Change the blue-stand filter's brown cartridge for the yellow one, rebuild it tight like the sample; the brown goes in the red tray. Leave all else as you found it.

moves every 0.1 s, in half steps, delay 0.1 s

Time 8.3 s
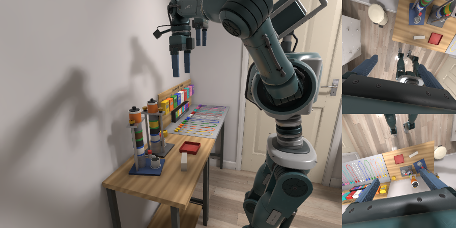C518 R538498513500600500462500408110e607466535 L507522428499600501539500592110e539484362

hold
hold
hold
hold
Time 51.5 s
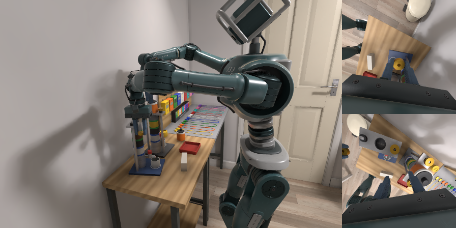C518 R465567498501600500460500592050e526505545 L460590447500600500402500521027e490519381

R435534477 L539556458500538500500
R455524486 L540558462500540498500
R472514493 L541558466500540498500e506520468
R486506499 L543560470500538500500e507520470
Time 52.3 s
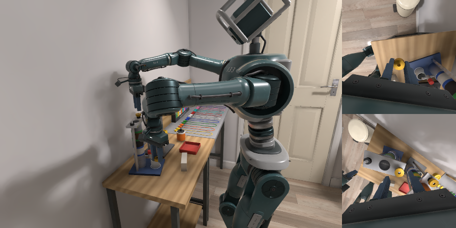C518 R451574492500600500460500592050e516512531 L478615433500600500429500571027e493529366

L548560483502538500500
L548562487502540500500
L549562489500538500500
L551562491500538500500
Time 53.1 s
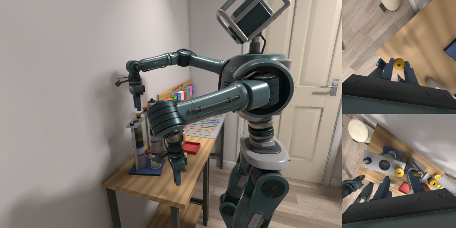C518 R451574493500600500460500592050e516512531 L498642428500600500478500598027e493543366

L518522499502514500500
L508510501500506500500
L502504500500502500500
hold
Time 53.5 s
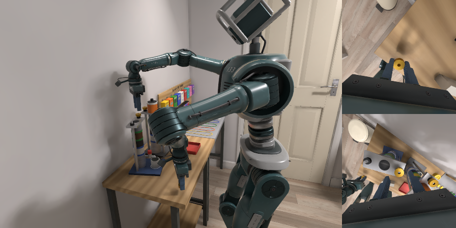C518 R451574493500600500460500592050e516512531 L501646428500600500488500599027e494548366

hold
R500508500500500500494 L500508500
R500518500 L500516500
R500532502 L500522500
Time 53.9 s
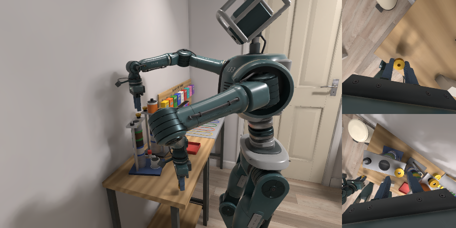C518 R451575493500600500460500592044e516512531 L501647427500600500488500599027e494549366

R498538502 L500522500
R500534500 L500518500
R500524500 L500512500e504512497
R500512500 L500506500e505512495
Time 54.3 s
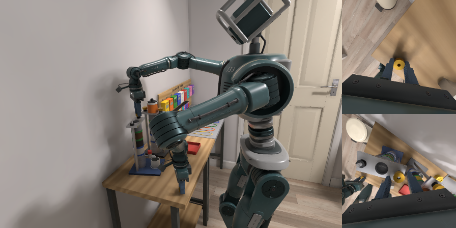C518 R451582493500600500460500592044e515515532 L501652427500600500488500599027e494552368

R500504500
hold
R500500500500500500474
hold
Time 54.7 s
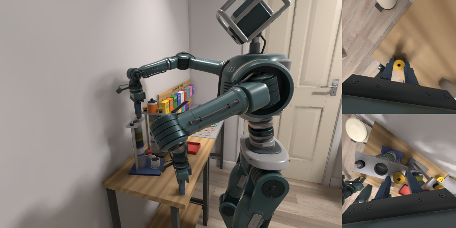C518 R451583493500600500460500592044e515516532 L501652427500600500488500599027e495553367

hold
hold
hold
hold
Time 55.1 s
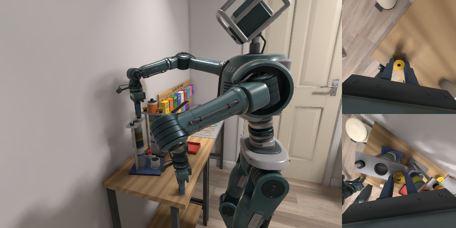C518 R451583493500600500460500592028e515516532 L501652427500600500488500599027e495553367

R500500500500492500500
R500500500500456500500
R500500500500414500500
R500500500500394500500
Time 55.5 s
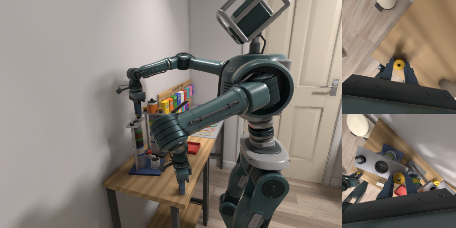C518 R451583493500600500442500582028e515517532 L501652427500600500488500599027e495553367

R500500500500390500500
R500500500500390500500
R500500500502390500500e500504500
R500500500502392500500
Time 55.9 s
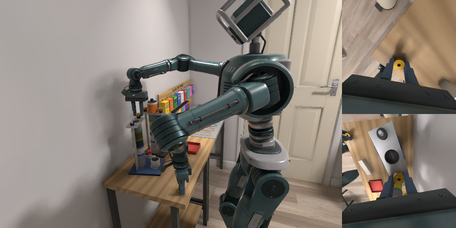C518 R451583493500600500401500515028e515519533 L501652427500600500488500599027e495553367

R500500500502392500500
R500500500500392498500
R502500500500392498500
R502500500502390498500
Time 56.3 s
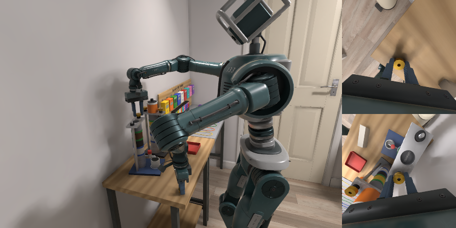C518 R451583493500600500419500441028e514521534 L501652427500600500488500599027e495553367

R502500500502390500500
R500500500502390500500e500502500
R500500500502390500500
R500500500502392500500
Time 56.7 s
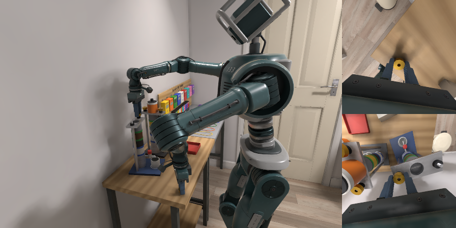C518 R451583493500600500486500401028e514522534 L501652427500600500488500599027e495553367

R502500500502398500500
R502500500502434500500
hold
hold
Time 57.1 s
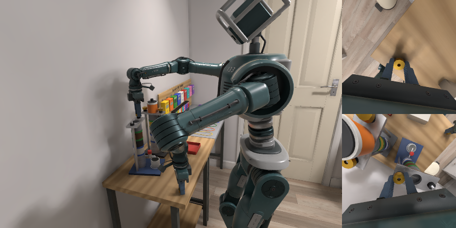C518 R451582493500600500543500410028e514523535 L501652427500600500488500599027e495553367

R500500500500500500500
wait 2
R500500500500544500511 L500502500
R500500500500588500500 L500504500
R500500500500608500500e501486496
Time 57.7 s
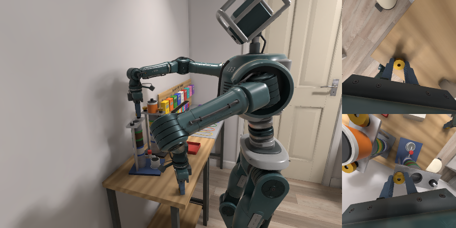C518 R451583493500600500524500403033e514523534 L501652427500600500488500599027e495553367

R500500500500608500500
R500500500500608500500
R500500500500610500500
R500500500498610502500
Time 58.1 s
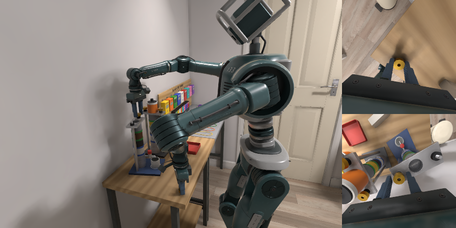C518 R451583493500600500448500415039e514521533 L501652427500600500488500599027e495554367

R500500500498610502500
R500500500500610500500
R500500500500608500500
R500500500500610500500
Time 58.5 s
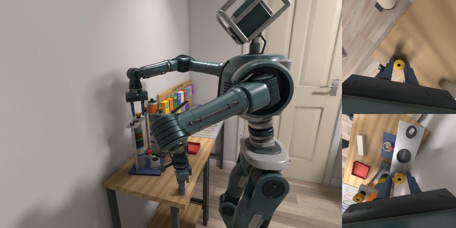C518 R451583493500600500402500478039e514520533 L501652427500600500488500599027e495554367

R500500500498608500500e501484496
R498500500498608500500
R500500500500610500500
R500500500500608500500
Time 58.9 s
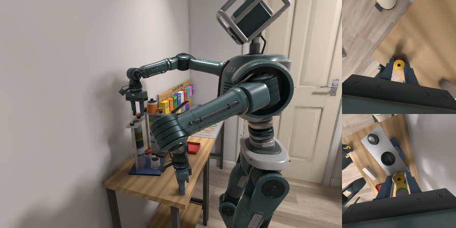C518 R451583493500600500416500554039e515518533 L501652427500600500488500599027e495554367

R500498500500594502479
R500500500500520500500
R500500500500442500500
R500502500500400500500
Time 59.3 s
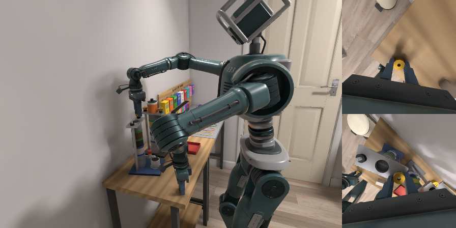C518 R451582493500600500442500581029e515516532 L501652427500600500488500599027e495554367

R500502498502390500500
R500502498502390500500
R500502498500390500500
R500502498500392500500
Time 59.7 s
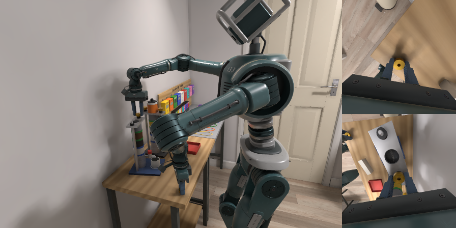C518 R451582493500600500401500516029e515519533 L501652427500600500488500599027e495554367

R500502498500390498500e500504500
R502502498500390498500
R502502498502390500500
R502502500502390500500
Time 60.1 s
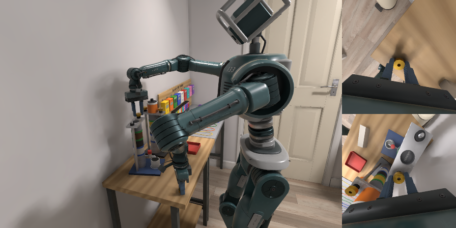C518 R451582493499600500420499441029e515520534 L501652427500600500488500599027e495554367

R502502500502390498500
R502502500502390498500
R502502500502390498500
R502502500502390498500
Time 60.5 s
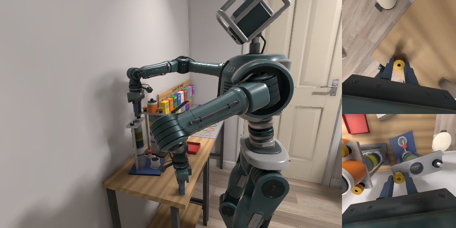C518 R451582493499600499487499401029e514522534 L501652427500600500488500599027e495554367

R502502500502400498500
R502502500502436498500
R502502500502474500500
hold
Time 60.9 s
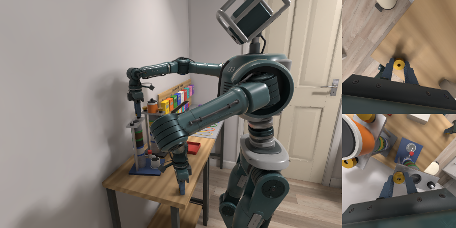C518 R451582493500600499543499410029e514524534 L501652427500600500488500599027e495554367

hold
R502502500502546500510e499492496
R502502500502590500500 L500500500500500500523
R502502500500610500500
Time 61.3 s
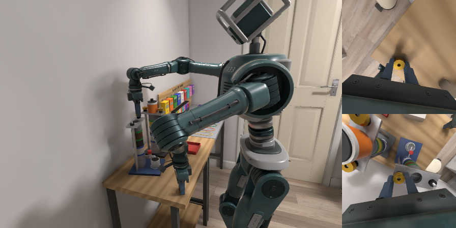C518 R451582493500600500524500403035e514523534 L501652427500600500488500599027e495554367

R498500502500608500500
R498498502500608500500
R500498500500610500500e504484497
R500500500500610502500
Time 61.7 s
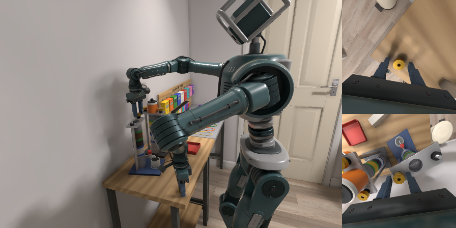C518 R451582493500600500448500415039e514522534 L501652427500600500488500599050e495554367

R500500500500608502500 L500498500
R500500500498608500500 L500486500
R500500500498608500500 L498474500500502500528
R500500500500610500500 L496460501500510500500
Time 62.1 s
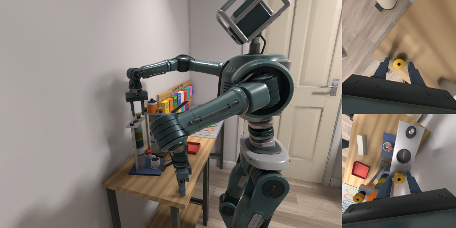C518 R451582493500600500402500478039e514520533 L501650427500600500488500599051e495553367

R500500500500608500500 L490450500500522500500
R498498500500610502500 L482444501500532500500e491450497
R500500500500610502500 L476444502500536500500
R502500500500610500500e501488496 L472446503500538500500
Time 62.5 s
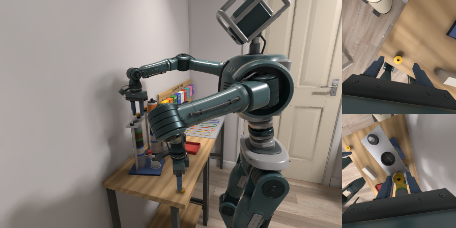C518 R451582493500600500416499554039e515518533 L499640428500600500505500600078e494545365

R500500500498594500479 L470448503500538500500
R498500500500522500500 L466448504500540500500
R500500500500440500500 L466450504500540500500
R500500500500398500500 L466450504500538500500
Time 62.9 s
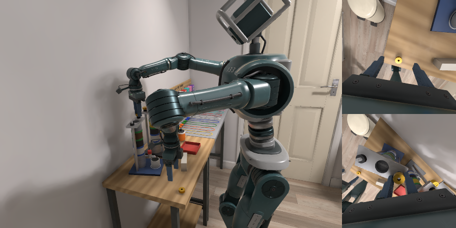C518 R451582493500600500442500581029e515517532 L492628429500600500533500594078e493536364

R500500500500390500500 L464450503500538500500
R500500500500392500500e498504500 L464450503500538500500
R500500500502392500500 L464450504500540500500
R500500500502390500500 L464450504500540500500
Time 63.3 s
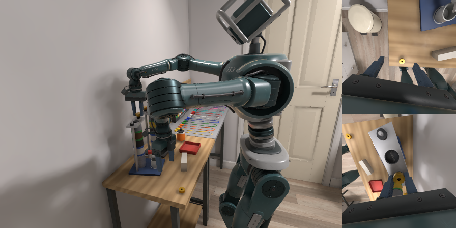C518 R451582493500600500401500516029e515519533 L485617429500600500558500581078e494529363

R500500500500390500500 L462452505500540500500
R500502500500390500500 L464452503500538500500e503470504
R500502500502390500500 L464452504500538500500e502474502
R500502500502390500500 L464450504500540502500e503476504
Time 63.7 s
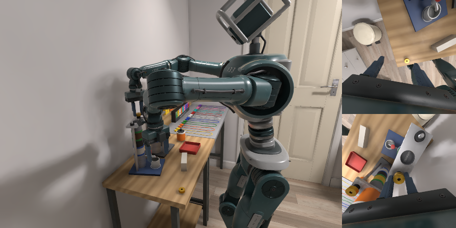C518 R451582493499600500420499441029e515520534 L477607430500600500579500562078e494524363

R500502500502392498500 L464450504500540500500e502482502
R500502500502390498500 L462450503500540500500e502484502
R500502500502390498500 L462452503500538500500
R500502500502390500500 L462452505500538502500
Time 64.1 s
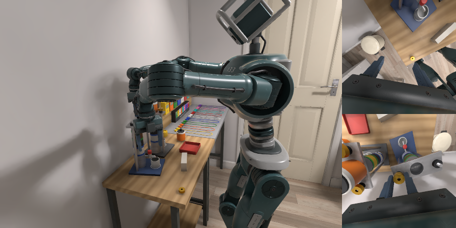C518 R451582493500600500486500401029e514522534 L470596431500600500593500536078e495520363

R500502500502398500500 L464450504500538500500
R500502500502436500500 L464450504500540500500
R500502500502476500500 L464452504500538500500
L466454504500536500500
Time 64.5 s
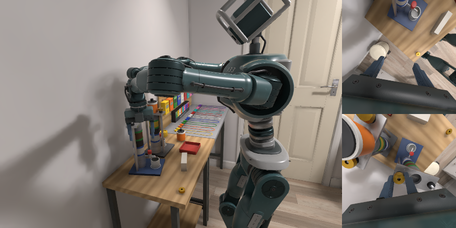C518 R451582493500600500543500410029e514523534 L462585432500600500600500509078e495517365

L470460501500532500500
L478470502500524502500
L486482503500514502500e499490508
L492492501500506500500e501490506
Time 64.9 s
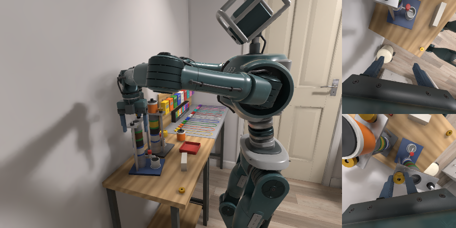C518 R451582493500600500544500410029e514524534 L457577432500600500599500488078e494515367

L498498500500502500500
hold
hold
R500502500500544500510
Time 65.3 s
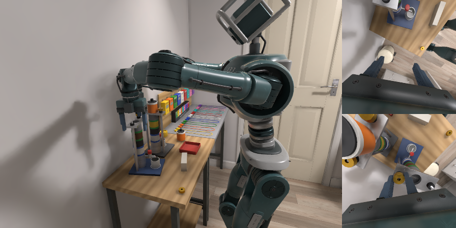C518 R451582493500600500544500410029e514524534 L456577433500600500599500486078e494514368

R500502500500588500500e499488496
R500502500500610500500
R500498500500610500500
R500498500500610500500
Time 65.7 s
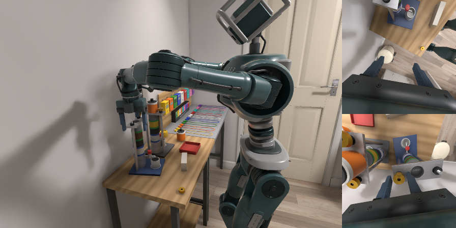C518 R451582493500600500485500401039e514522534 L456577432500600500599500486078e494514368

R498498500500610500500
R500500500500608502500
R500500500500608502500
R500500500500610500500
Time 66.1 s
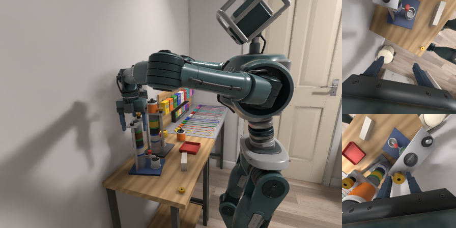C518 R451582493500600500419500442039e514521534 L456577432500600500599500486078e494514368

R500500500498608500500e502488498
R500500500498608500500
R500500500500608500500
R500500500500608500500
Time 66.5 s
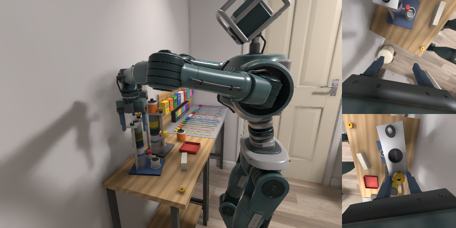C518 R451582493500600500402500518039e515519533 L456577432500600500599500486078e494514368

R500500500500608502500
R500500500500610502500
R500500500500594500479
R500500500500520500500e502492498
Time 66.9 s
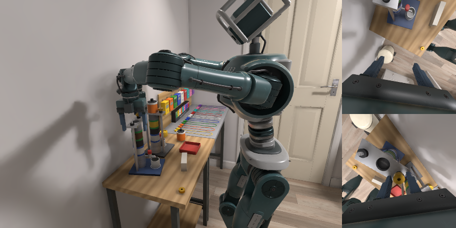C518 R451582493500600500443500582038e515517533 L456577432500600500599500486078e494514368

R500500500500440500500
R500498500500400500500
R500500500500390500500
R500500500500390500500
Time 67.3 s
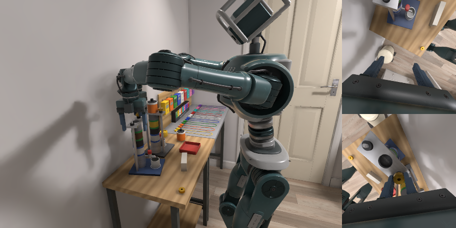C518 R451582493500600500415500553027e515517533 L456577432500600500599500486078e494514368

R500500500502390498500
R500500500502390500500
R500500500502390500500
R500500500502392498500
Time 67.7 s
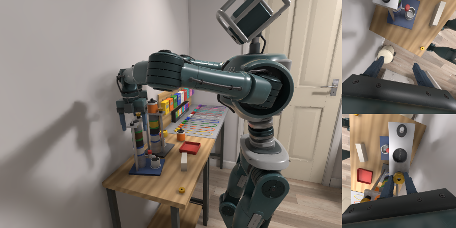C518 R451582493499600500403499476027e515520534 L456577432500600500599500486078e494514368

R500500500502392498500e499500496
R500500500502392500500
R500500500502390500500
R500500500502390500500
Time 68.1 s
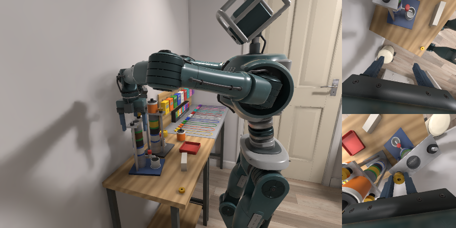C518 R451582493499600499449499414027e515521534 L456577432500600500599500486078e494514368

R500500500502392500500
R500500500502392500500
R500500500502398500500
R500500500502434500500
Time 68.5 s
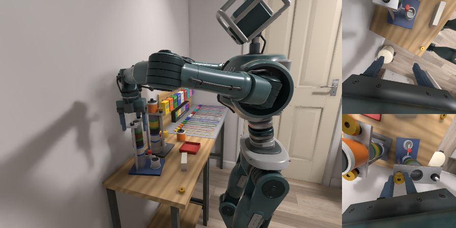C518 R451582493500600499525499403027e514523534 L456577433500600500599500486078e494514368

hold
R500500500502496500500
hold
R500500500502506500512
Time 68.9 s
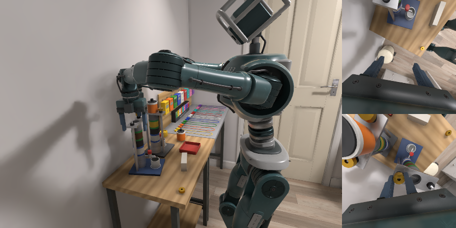C518 R451582493500600499543499410027e514524534 L456577432500600500599500486078e494514368

R500500500502544500500
R500500500502584500500
R500500500500604502500
R500500500500608502500e502488500
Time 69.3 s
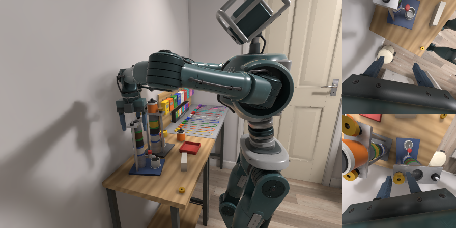C518 R451582493500600500505500400039e514523534 L456577432500600500599500486078e494514368

R500500502500610500500
R500500500500610500500
R500500500500608500500
R500498500498610500500
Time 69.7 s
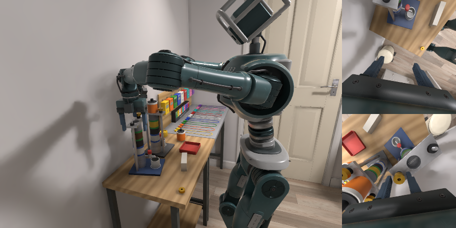C518 R451582493500600500432500427039e514521534 L456577432500600500599500486078e494514368

R500498500498608502500e502486500
R500500500500608502500
R500500500500610500500
R500500498498610500500
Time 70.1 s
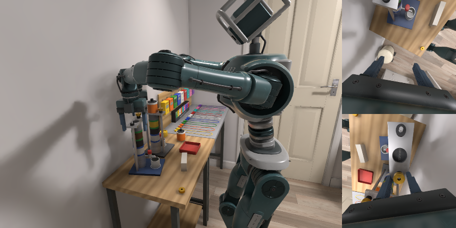C518 R451582493500600500400500497039e515519533 L456577432500600500599500486078e494514368

R500500500500610500500
R500500500500608500500
R500500500500608500500
R500500500500594500479e501486494
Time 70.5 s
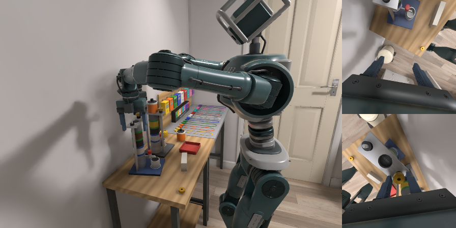C518 R451582493500600500428500570039e515518533 L456577432500600500599500486078e494514368

R500500500500522500500
R500500500500440500500
R500500500500398500500
R500502500500390500500
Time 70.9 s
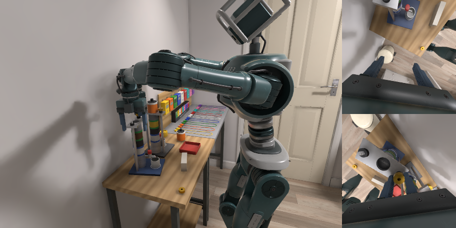C518 R451582493500600500428500569028e515517532 L456577432500600500599500486078e494514368

R500502500500390500500
R500502500500390500500
R500502500500390500500
R500502500502390500500
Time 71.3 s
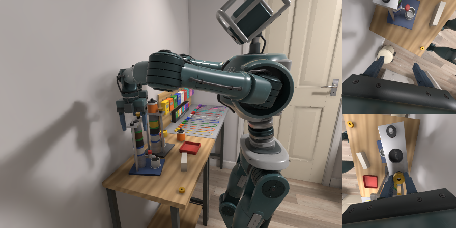C518 R451582493500600500400500496027e515519533 L456577432500600500599500486078e494514368

R500502500502390500500
R500502500500390498500e500502500
R500502500500392498500
R500502500502390498500
